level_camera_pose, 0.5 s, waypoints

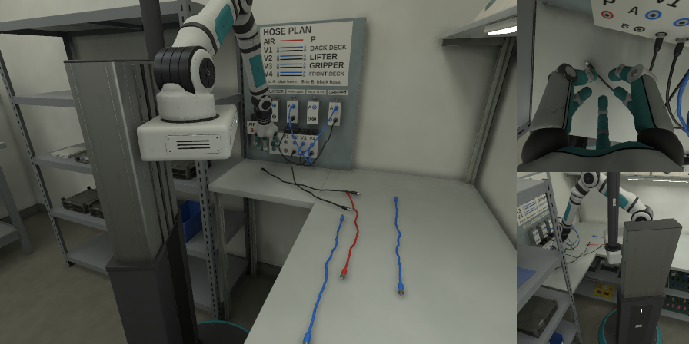R 38 390 1296, 11 90 41, 43 33 -84, 38, tips 0 -27 147, 26 -8 146, 16 22 147, -16 22 146, -26 -8 147. Base. Camera 530, -1 37 93, 100 2 0
R510597574511590541543533416038t500500500i500500500m500500500r500500500l500500500 B500500500

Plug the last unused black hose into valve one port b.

R508598573493593537524537410038
